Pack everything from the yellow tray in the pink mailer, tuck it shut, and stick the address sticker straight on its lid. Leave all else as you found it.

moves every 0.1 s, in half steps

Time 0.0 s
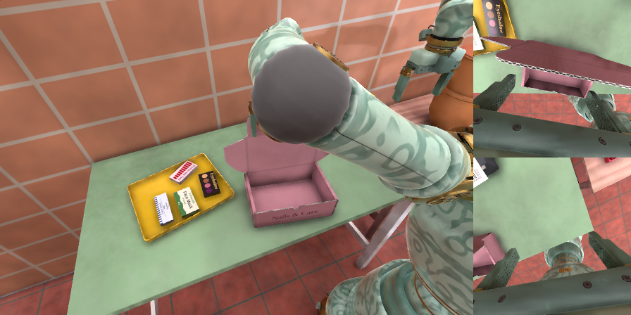C543 R625592402500600500599501513110e698541402 L520594372499600500599501512110e514529301

hold
B499501499
B496505498
B492509496
R498498497 L498500497 B489514494
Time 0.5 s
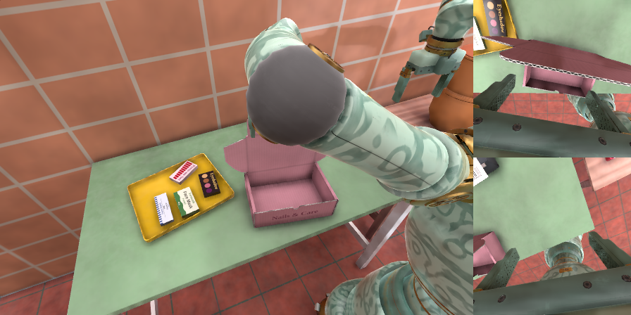C543 R624592400499600500599501512110e697541400 L518594371499600500599501511110e512529300

B485519491
B482523489
B478527488
B476530487
B473533485
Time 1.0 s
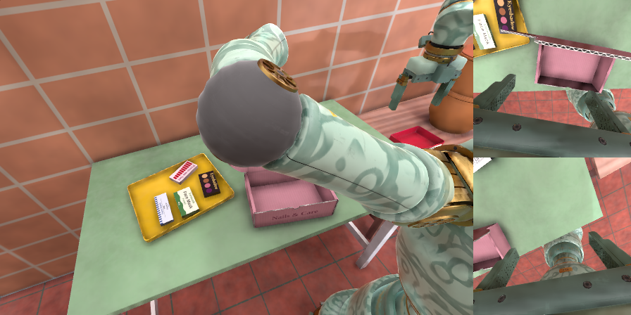C543 R616592388500600500600501508110e689541386 L509594364499600500600501507110e501529294

B472535484
B470537483
B470538482
B469539482
B469539483
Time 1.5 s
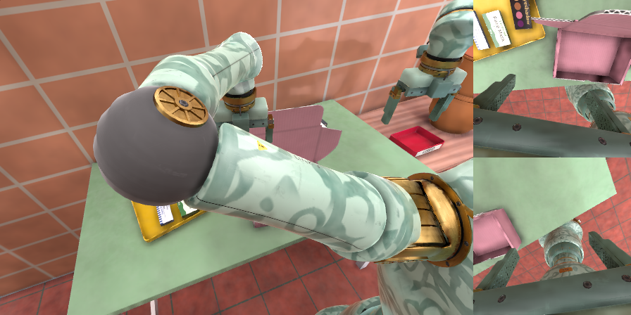C543 R603592371500600500600501502110e677541366 L495594354499600500600501500110e484529285

B469538483
B471537483
B473535484
B474532486
B476529487
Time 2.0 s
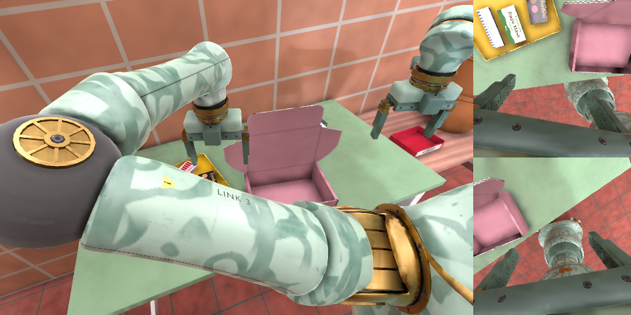C543 R591592357500600500600500496110e664541347 L482594346499600500600501495110e466529277

B480525488
B483522490
B486517492
B490513494
B494507497
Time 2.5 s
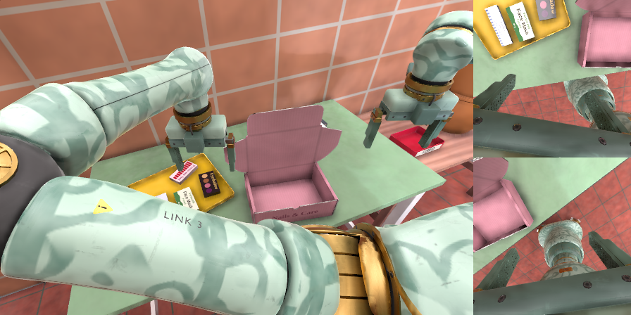C543 R584592350500600500600500493110e656541336 L475594342499600500600501492110e456529274

L503498501 B497503499
hold
hold
hold
L497502499
L491510504503496501500
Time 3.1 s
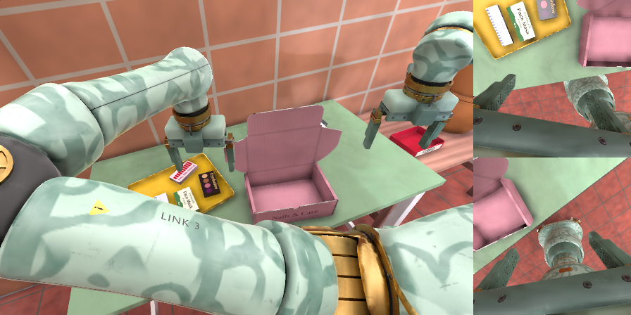C543 R584592350500600500600500493110e655541335 L475594342499600500600501492110e455529273

L477522508504492500491
L453546516507486500500
L431566525511482502483
L416580532514478503500
L410584534517474504491
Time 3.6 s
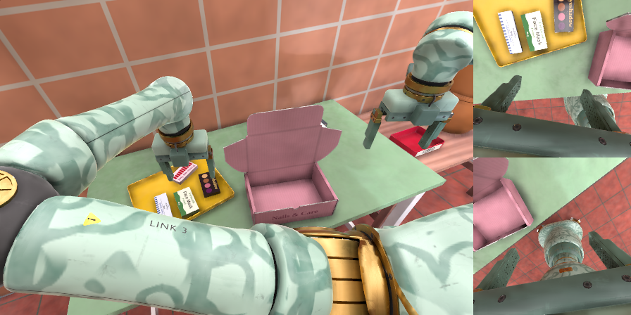C543 R584592350499600500600501493110e655541335 L462607347498600507600501505093e449538273

L407588533517472504500
L407588533515472505492
L406588534515474505500
L407586533517474504491
L415586531517476504500
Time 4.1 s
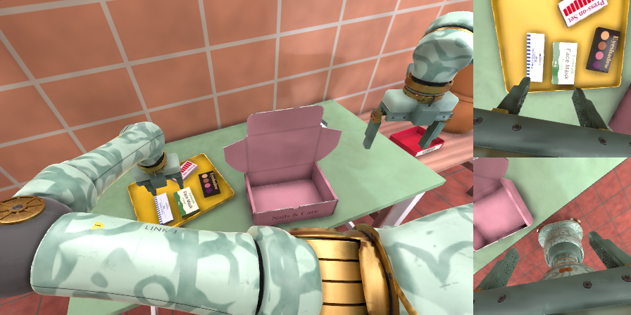C543 R584592350499600500600501493110e655541335 L439630356494598519596501528067e444552277

L428584525515476505500
L450566518509482503500
L469542511507488503500
L486518504
hold
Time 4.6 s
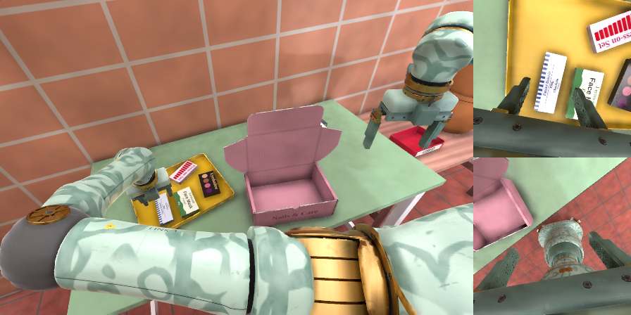C543 R584592350499600500600501493110e655541335 L427645361489596525591500541067e442562281

hold
hold
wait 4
L501514497500500500493
L500530496500500500490
L500544496500502500500
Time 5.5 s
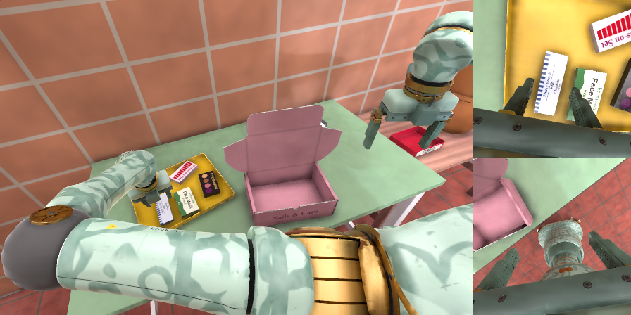C543 R584592349499600500600500493110e655541335 L427648360489596525591500541057e442563282

L500548496
L501544497
L501534497501500502488
L501520497
L499508498
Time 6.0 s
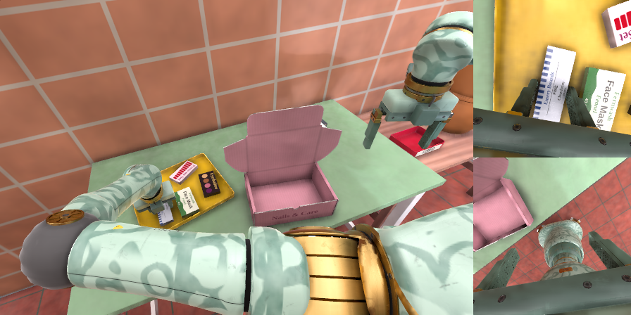C543 R584592350499600500600500493110e655541335 L427658360488596526592500540045e442568284

L500502500
hold
hold
hold
L500498500500500500496
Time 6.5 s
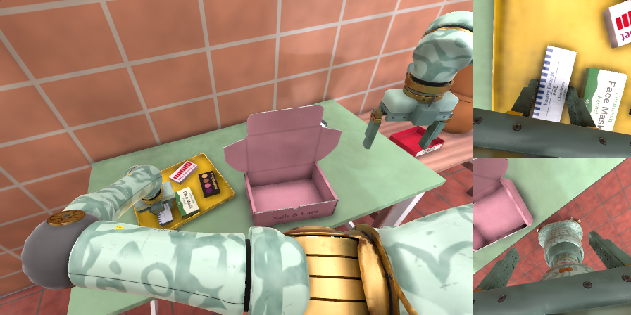C543 R584592350499600500600500493110e655541335 L427659360488596526592501540044e441568284

hold
L500498500500500500496
hold
L502490499
L502474499
L503442498
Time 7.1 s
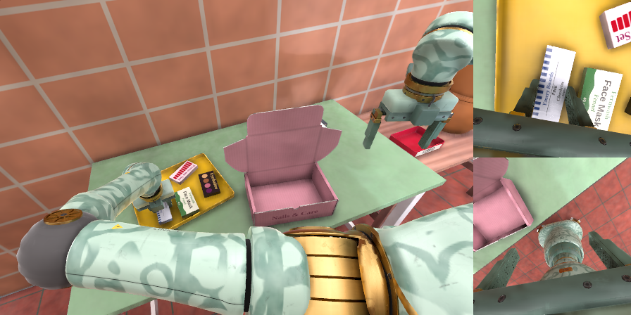C543 R584592350500600500600500493110e655541335 L427656360488596526592500540041e442567283

L506408498
L536404493499504498500
L583430485499508498500e509450473
L619460478499510498500
L632478477499512498500
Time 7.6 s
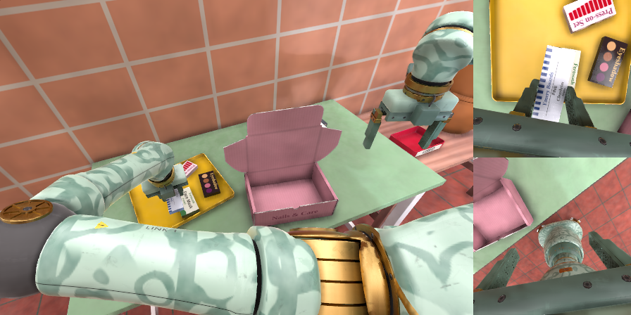C543 R584592349500600500600500493110e655541335 L445637357489596526594501535041e443554278

L639486475499514498500
L639488475499514498500
L641488479499512498500e495520518
L642488487499512498500e487558535
L635492499499514498500
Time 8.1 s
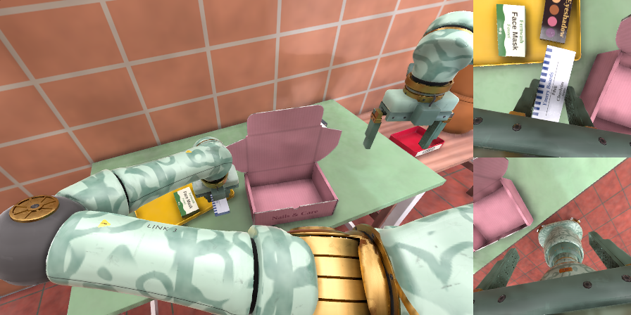C543 R584592349500600500600500493110e655541335 L480634352492596527597501525041e443556281

L618496510499512498500
L605498518499508498500e513700575
L606498532499508498500e550690603
L619500545500512500500e575642628
L609520544501512502500e579598608
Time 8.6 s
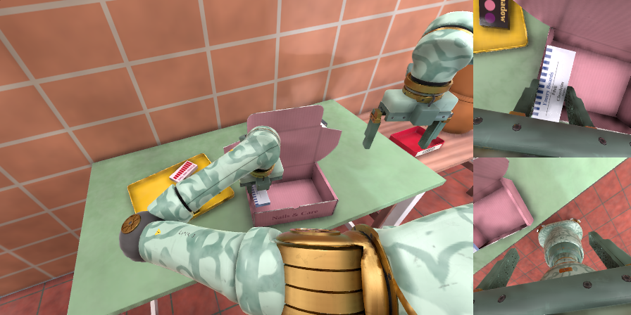C543 R584592350500600500600500493110e655541335 L510634360496596527599500516041e450598304

L585542533503510501500e565572568
L547568517e543566515
L516586506e524562478
L500584500e512550464
L498570497e509538466
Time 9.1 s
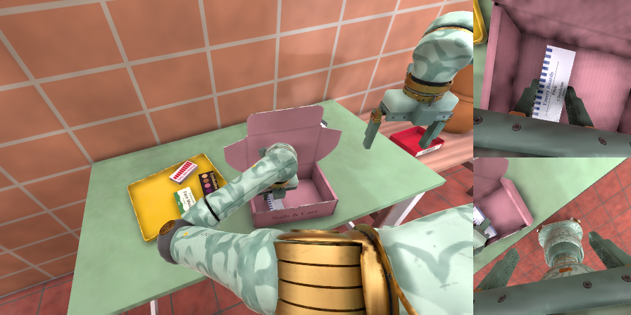C543 R584592350500600500600500493110e655541335 L519650363497596528599500513041e461615309

L498550497
L498534497501500502513
L496518498
L499506498
hold
hold
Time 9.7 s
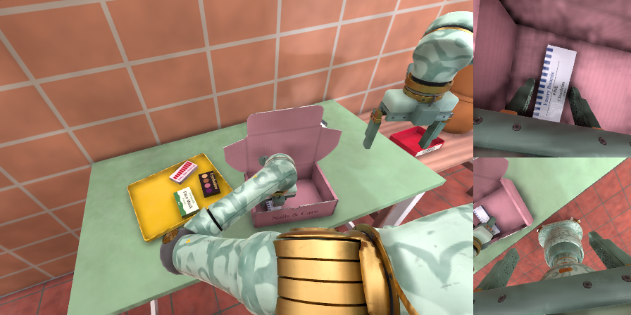C543 R584592350499600500600500493110e655541335 L518658363496596528599500513054e463619305

hold
L500482500
L500460500
L500426500
L493400497
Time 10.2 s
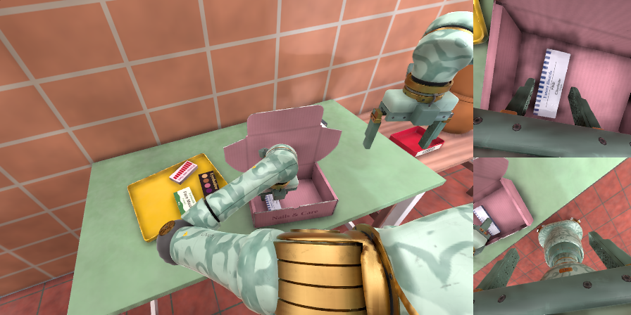C543 R584592350500600500600500493110e655541335 L518648363496596528599500512054e461615308

L473394491497498499500
L445408485494494499509
L409442477492490498500e442428447
L382478471489486498507
L367498471488484496500
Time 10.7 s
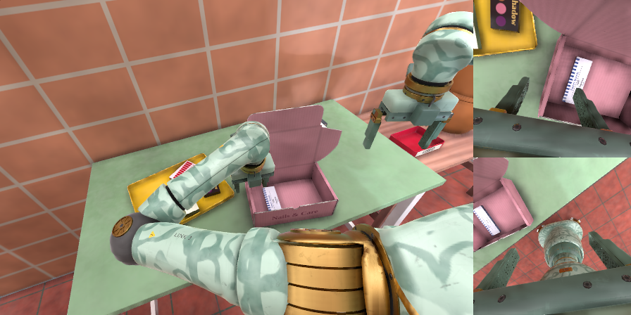C543 R584592350499600500600501493110e655541335 L498633358496598522598499521070e448595301

L367500478489484498506
L369504496492484498500
L370506512492484498506
L368510528492484498500
L372518534491486497508
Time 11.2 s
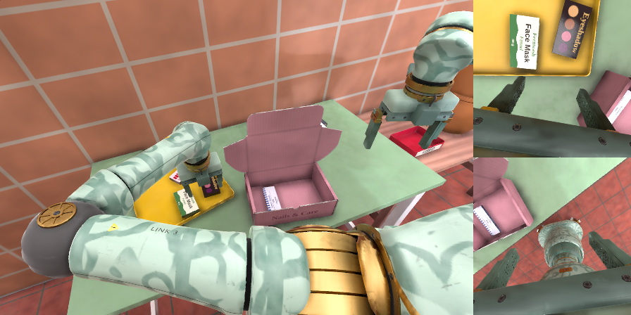C543 R584592349499600500600501493110e655541335 L467634359496599513594499533082e442565286

L384536534491486497500
L404550528492486498500
L436552519493488500500
L469542511496492500500
L491522504
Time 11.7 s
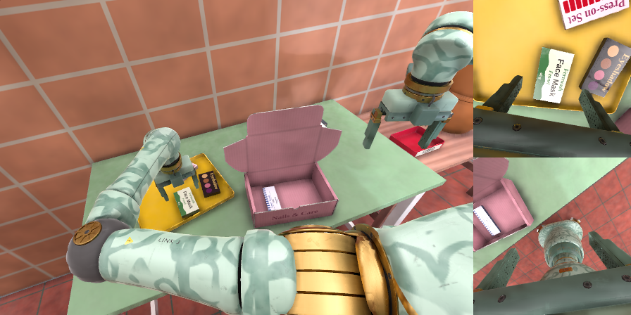C543 R584592350499600500600501493110e655541335 L445646366498600505590500543090e443583290

L500508500
hold
hold
hold
hold
L500514500500500500494
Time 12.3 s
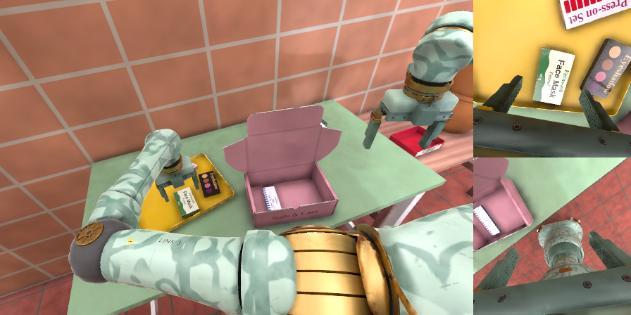C543 R584592350499600500600500493110e655541335 L445646366497600505590500543090e443584290

L501530502500500500490
L501544502
L500546500
L502542499
L500534500500500500483
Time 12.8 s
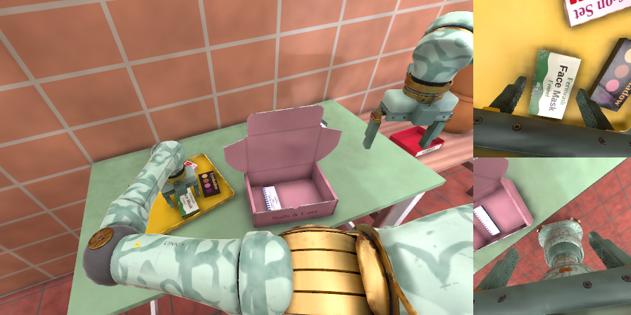C543 R584592350499600500600500493110e655541335 L446657366498600505590500543066e444590291

L500522500
hold
L501502497
hold
hold
hold
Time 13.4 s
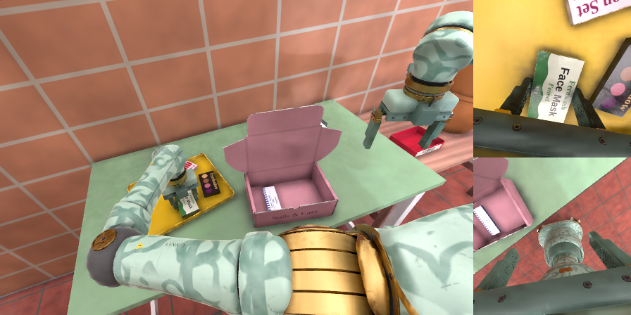C543 R584592350499600500600500493110e655541335 L445659366498600505590500543063e445592292

L500498500500500500496
hold
L500500500500500500496
hold
L502490499
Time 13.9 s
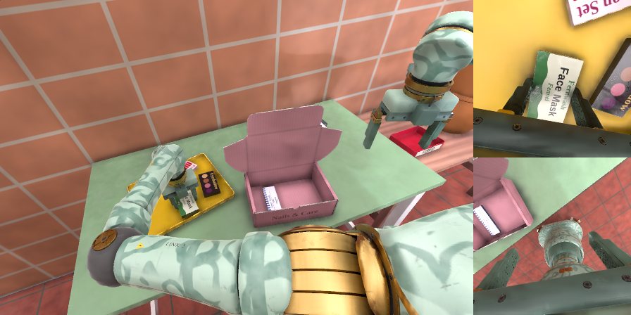C543 R584592350499600500600500493110e655541335 L445659366498600505590500543058e445592292

L502474499500500500506
L502444499
L502412499
L525400491500504500500
L563416476500508500500
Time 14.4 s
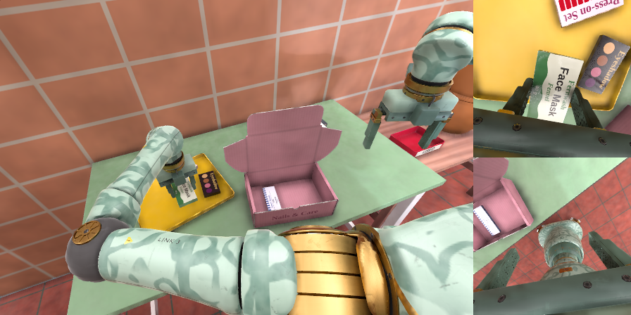C543 R584592350500600500600500493110e655541335 L447644366497600506591500542058e443582290

L599442465499512498500
L619464457499514498500
L627478461499516498500
L631484468496518498500
L632488484496516498500
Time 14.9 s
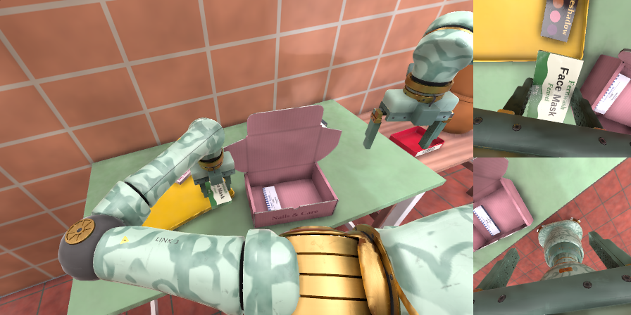C543 R584592349500600500600500493110e655541335 L479633356498600505596500529058e442579290

L634492502499516498500
L635496518500518500500
L632498527500518500500
L619508530499516498500
L600528526501512497500
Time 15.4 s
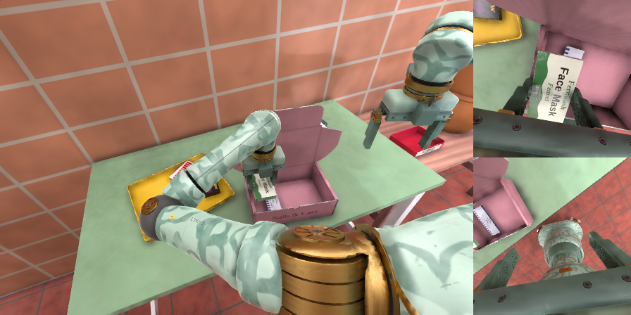C543 R584592350500600500600500493110e655541335 L509633361498600505599501516058e456599314

L568552518501508497500e552558536
L533574507502504499500e537570498
L508580502
L499572498
L499554498
